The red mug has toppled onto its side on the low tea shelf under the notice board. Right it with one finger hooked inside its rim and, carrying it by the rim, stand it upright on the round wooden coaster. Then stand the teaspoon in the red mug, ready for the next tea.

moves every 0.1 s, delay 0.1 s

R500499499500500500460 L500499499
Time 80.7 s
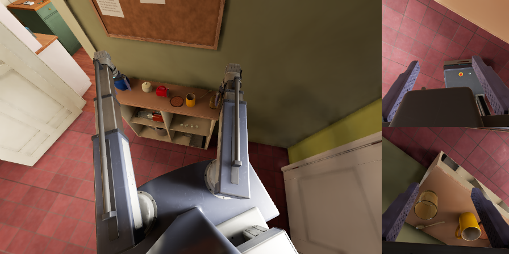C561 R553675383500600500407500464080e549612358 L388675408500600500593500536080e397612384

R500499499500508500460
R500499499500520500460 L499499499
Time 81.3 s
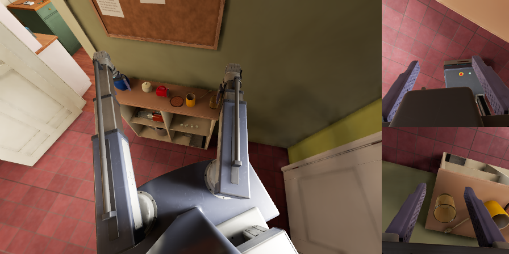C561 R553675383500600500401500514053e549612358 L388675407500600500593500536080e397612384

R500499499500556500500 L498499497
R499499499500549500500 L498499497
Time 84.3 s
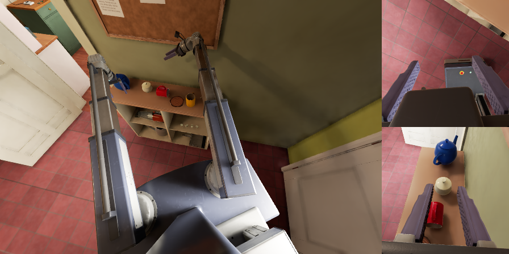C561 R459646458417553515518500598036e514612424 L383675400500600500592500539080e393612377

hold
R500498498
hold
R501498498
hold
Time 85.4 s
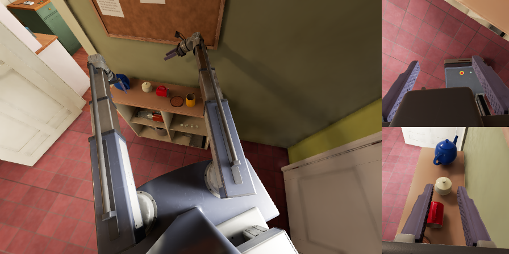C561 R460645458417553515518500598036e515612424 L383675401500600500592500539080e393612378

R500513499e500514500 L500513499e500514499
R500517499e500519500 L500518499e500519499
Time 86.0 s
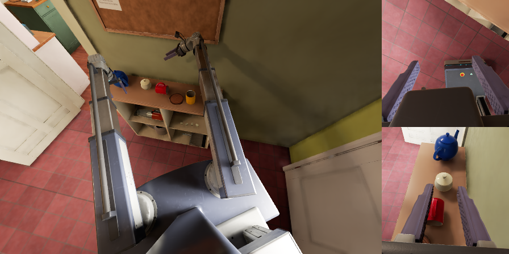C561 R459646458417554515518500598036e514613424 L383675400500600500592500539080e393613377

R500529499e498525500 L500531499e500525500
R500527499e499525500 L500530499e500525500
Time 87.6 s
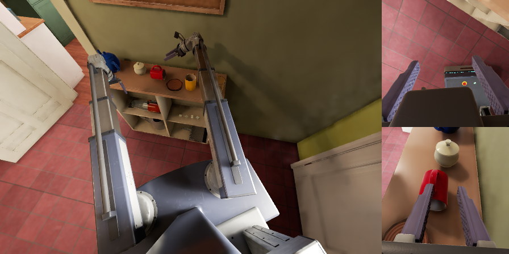C561 R459646458418555515518500598036e514613424 L383675401500600500592500539080e393613378

R501527499e500525500 L500531499e500525499
R500526499e500525500 L500530499e500525499
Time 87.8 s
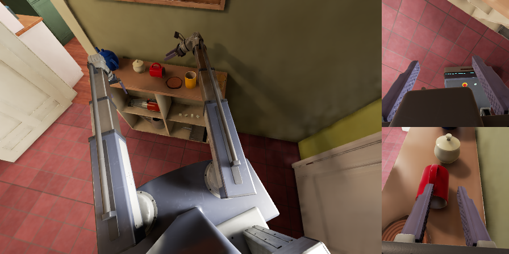C561 R459646458418555515518500598036e514613424 L383675400500600500592500539080e393613378

R500526499e499525500 L500530499e500525500
R500527499e499525500 L500531499e500525500
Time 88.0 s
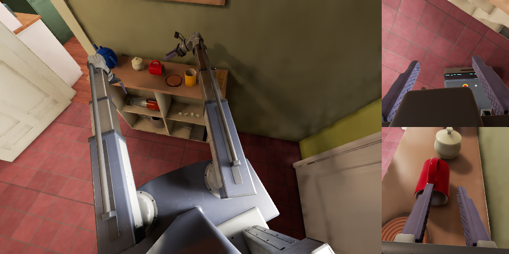C561 R459646458418555515518500598036e514612424 L383675400500600500592500539080e393612378

R500526499e500525500 L500530499e500525500
R500525499e500525500 L500529500e500525500
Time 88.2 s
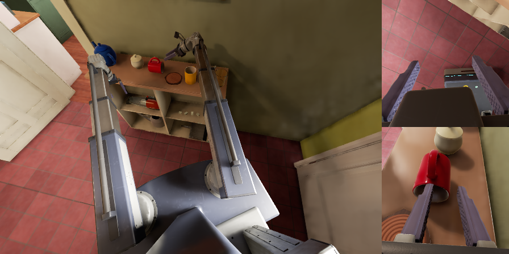C561 R459646458418555515518500598036e514613424 L383675400500600500592500539080e393613377

R500526499e500525500 L500530500e500525500
R501526499e500525500 L500530499e500525500
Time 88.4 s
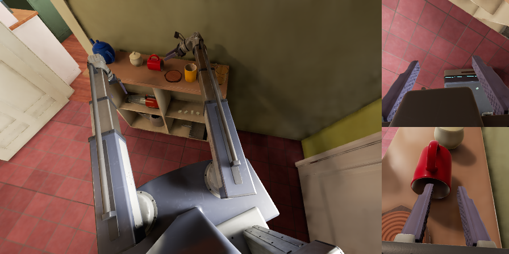C561 R459646458417554515518500598036e514613424 L383675401500600500592500539080e393613378

R500525499e500525500 L501528499e500525499
R500521499e502525500 L501525499e500525499
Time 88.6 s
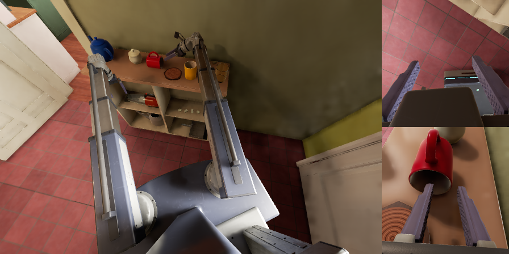C561 R459646458418555515518500598036e514612424 L383675401500600500592500539080e393612378

R500517500e502521500 L500520500e500521500
R501511500e501514500 L500513499e500514499
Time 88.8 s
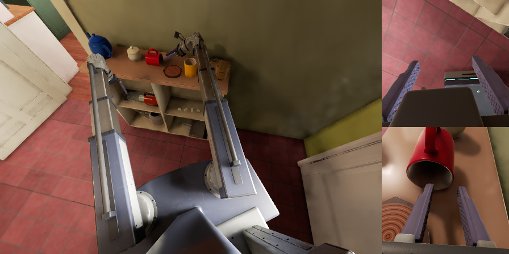C561 R459646458417553515518500598036e515613424 L383675401500600500592500539080e393613378

R500505499e500507500 L500505499e500507499
hold
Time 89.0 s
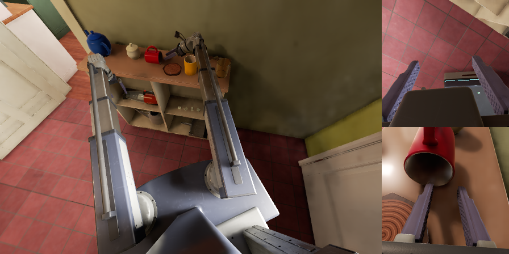C562 R459645458417553515518500598036e515612424 L383675401500600500592500539080e393612378

hold
hold
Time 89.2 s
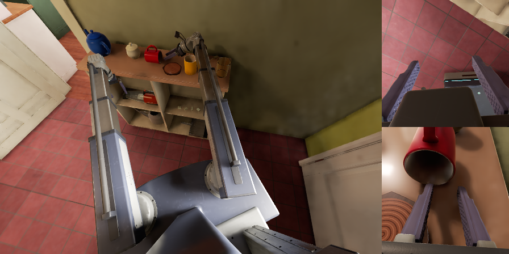C561 R459645458417553515518500598036e515612424 L383675400500600500592500539080e393612378

R493499501
R486499504
R479499506
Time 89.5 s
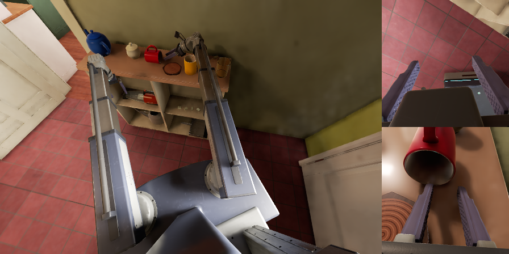C561 R459645458417553515518500598036e514612424 L383675401500600500592500539080e393612378

R476499507
R475499506
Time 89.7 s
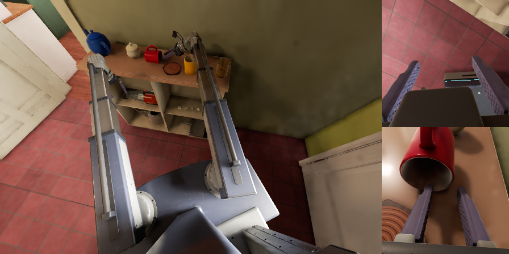C561 R455646460417553515518500598036e511612425 L383675401500600500592500539080e393612378

R477499506
R482498505
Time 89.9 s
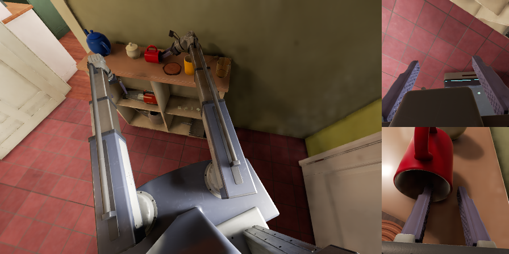C561 R450646461417553515518500598036e506612427 L383675401500600500592500539080e393612378

R488498503 L500499499
R494498501
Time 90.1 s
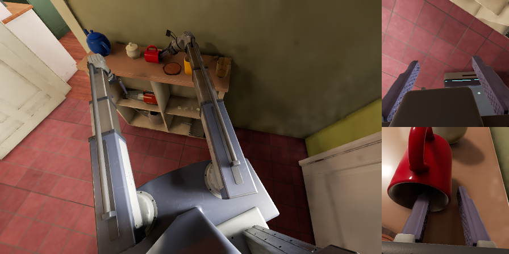C561 R445646462417553515518500598036e502612428 L383675401500600500592500539080e393612378

hold
hold
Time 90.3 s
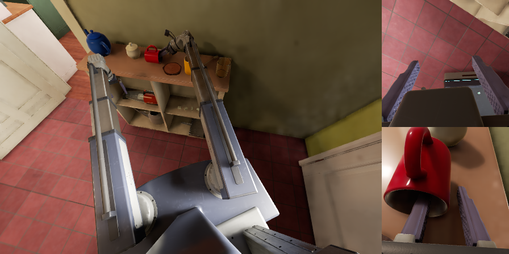C561 R445646463417553515518500598036e502612428 L383675400500600500592500539080e393612378

hold
R501499499501500500464
hold
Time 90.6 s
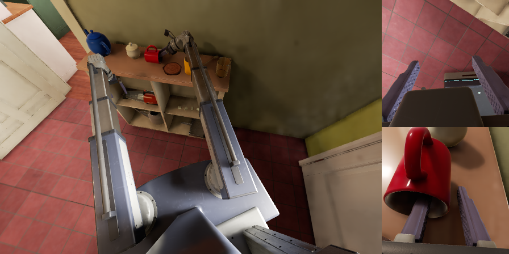C561 R444646463417553515518500598036e501612428 L383675400500600500592500539080e393612378

hold
hold
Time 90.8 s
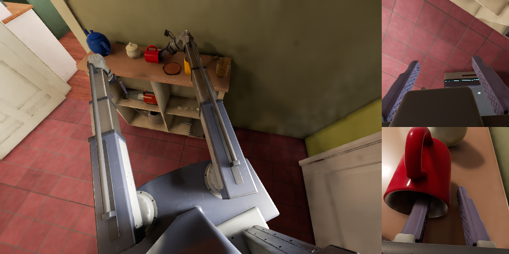C561 R444646463417553515518499598036e501612428 L383675400500600500592500539080e393612378

hold
hold
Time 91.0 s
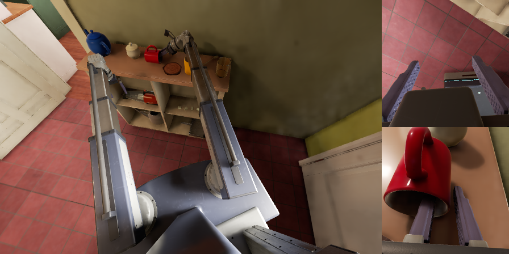C561 R445646463417553516518499598015e501612428 L383675400500600500592500539080e393612378

hold
hold
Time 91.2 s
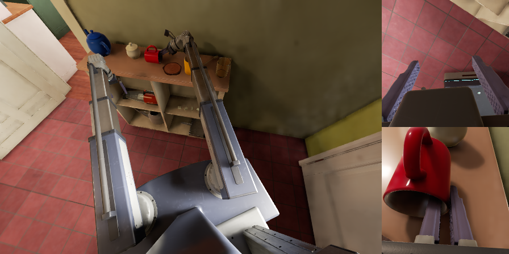C561 R444646463417553515518500598009e501612428 L383675400500600500592500539080e393612378

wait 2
R500498500 L500498500
R500494500e500495501 L500494500e500495500
R500487499e500489501 L500487499e500489499
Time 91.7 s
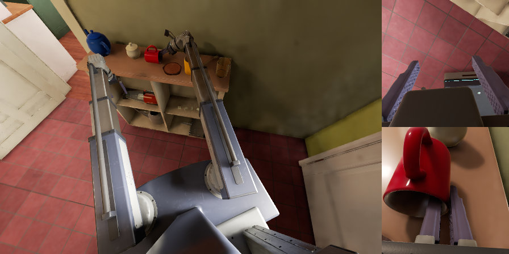C561 R445646463417553515518499598009e501612428 L383675400500600500592500539080e393612378

R500479498e500482500 L501480499e500482499
R500473498e501478500 L501474499e500478499
